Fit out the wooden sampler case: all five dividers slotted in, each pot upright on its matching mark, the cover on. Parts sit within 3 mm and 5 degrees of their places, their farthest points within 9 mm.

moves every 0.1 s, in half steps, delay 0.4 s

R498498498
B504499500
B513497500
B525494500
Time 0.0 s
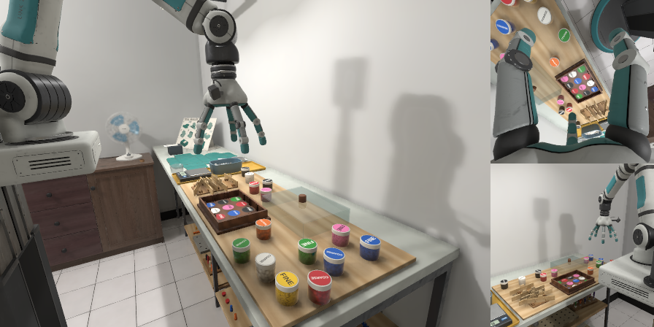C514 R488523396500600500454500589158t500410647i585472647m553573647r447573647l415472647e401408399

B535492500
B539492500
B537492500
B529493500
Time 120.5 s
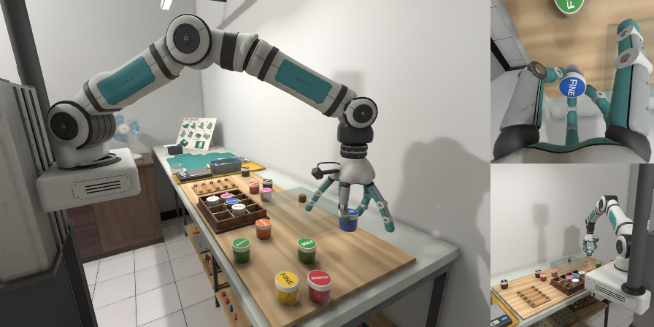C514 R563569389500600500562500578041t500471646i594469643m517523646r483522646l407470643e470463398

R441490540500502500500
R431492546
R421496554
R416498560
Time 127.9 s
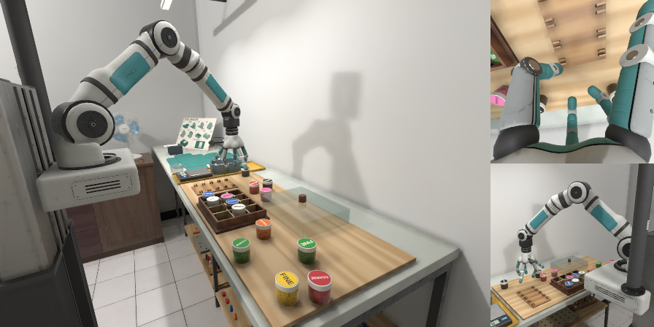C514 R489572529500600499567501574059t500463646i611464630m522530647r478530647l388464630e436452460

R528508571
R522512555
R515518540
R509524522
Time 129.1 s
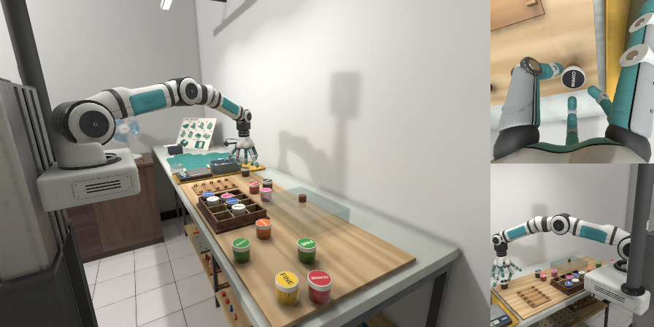C514 R500580557500600500567500574059t500463646i611464630m522530647r478530647l387463629e443487477

R500534498t500504500m497496500r503496500
R500532498t500504500r503496500
R500516498t500504500m497496500r503496500
R498506498t500504500m497496500r503496500
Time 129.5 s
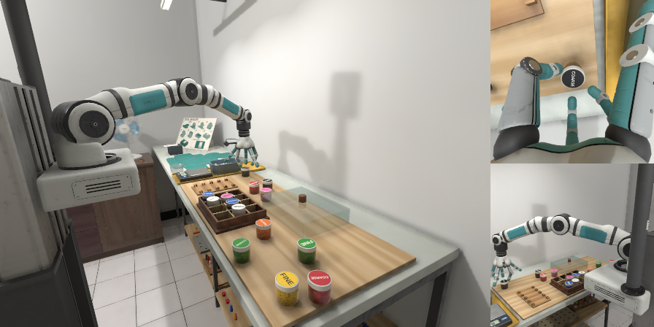C514 R500581558500600500567500574058t500463646i611464631m522530647r478530647l387463629e444489477

Rt500504500m497496500r503496500
Rt500504500m497496500r504496500
Rt500499500m500499500r504495500
R500496496t500503499m498497499r502497499l501500501
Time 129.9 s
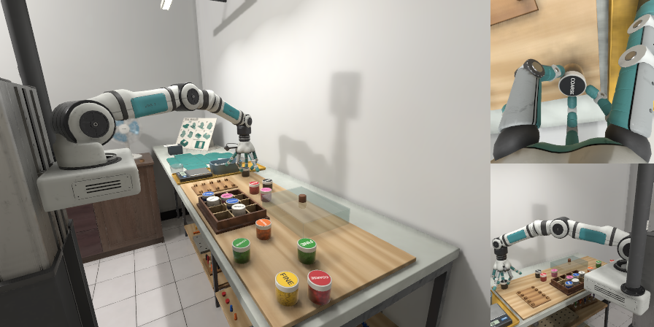C514 R500586558500600500567500574047t500468646i610464632m519525647r482525647l387463629e444492478

R498494496t500508497i500500499m495494497r503495497l503501503
R498492496t500513495i497501503m493492495r505493495l506502506
R498486496i494502505l508503507
R500472496t500512495i494502504m494491496r506492496l507502506
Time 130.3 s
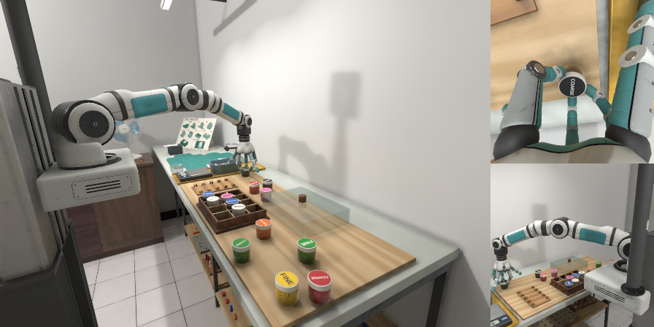C514 R500586558500600500567500574043t500468647i610464632m518523647r484522648l387463629e444492478

R500458496500498500500i495502504m495491496l506502505
R498448492500496500500i494502504l506502504
R496448486500496500500i494502504
R493450478500494500500
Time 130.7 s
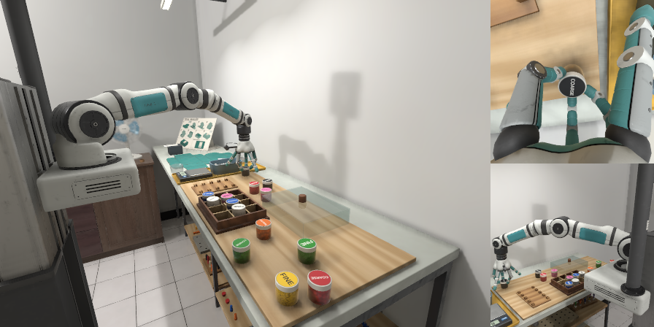C514 R500584558500600500567500574041t500470646i604466637m516523646r484522646l394466636e444490477

R491456470500494500500i496501502r505492496l505502503
R489462462500494500500i497501502l506502504
R487468454500492500500i497501502l506502503
R485476446500492500500
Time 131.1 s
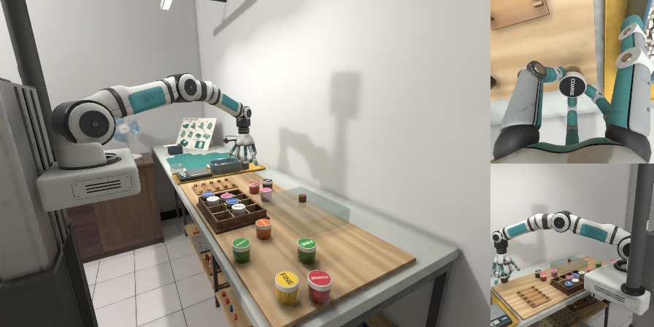C514 R499573555500600500565500576041t500470646i597468641m517523646r484522646l401468640e443481475

R484482438500492500500
R482488430498490500500l504501502
R480490423498490500500
R476494411500490500500
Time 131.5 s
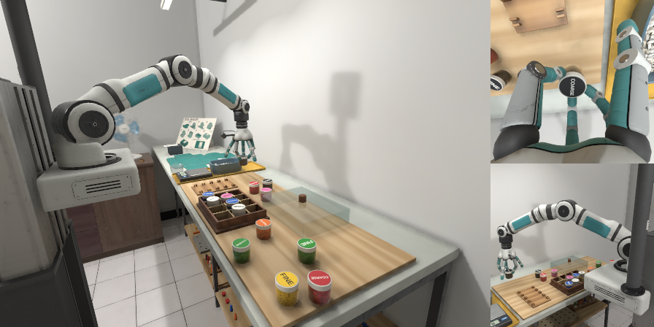C514 R497567546500600500560499580041t500470646i594469643m517523646r484522646l407470644e440466469

R473496397500490502500
R471498391500490502500
R471498391498490500500
R471498391498490500500
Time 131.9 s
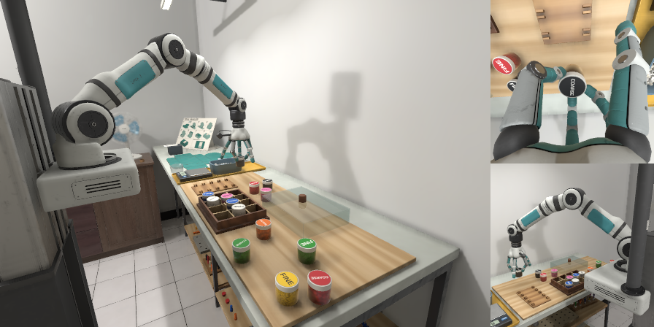C514 R491565527501600500553499585041t500470646i594470644m517523646r484522646l411471645e436452460

R471498393498490500500
R471498391500492500500
R471498391500492500500
R471500395498492500500
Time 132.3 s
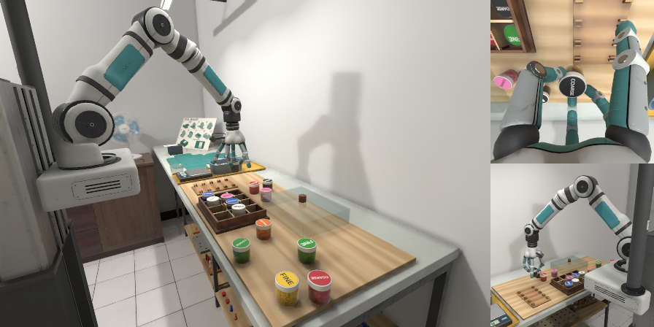C514 R485565504500600500547500588041t500470646i594470644m517523646r484522646l411471645e431439447

R473502401498494502500m496490496
R478508415498494502500
R484514434
R491520460500496500500
